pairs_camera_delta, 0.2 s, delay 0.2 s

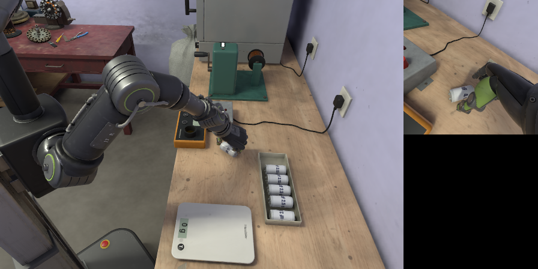R 108 30 946, -14 50 86, 99 6 12, 51, tips 16 4 113, 17 93 111, 7 50 70, -12 46 64, -26 44 58. Camera 718, 0 -74 -67

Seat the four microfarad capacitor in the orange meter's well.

position x=+4 y=+3 z=+0 rotation rx=+11.6 ry=-19.6 rz=-17.8 grip=+1 thumb thumb_x=+0 thumb_y=+0 thumb_z=+0 index index_x=+0 index_y=+1 index_z=+0 middle middle_x=+0 middle_y=+0 middle_z=-1 ring ring_x=+0 ring_y=+0 ring_z=-1 little little_x=+0 little_y=+0 little_z=+0
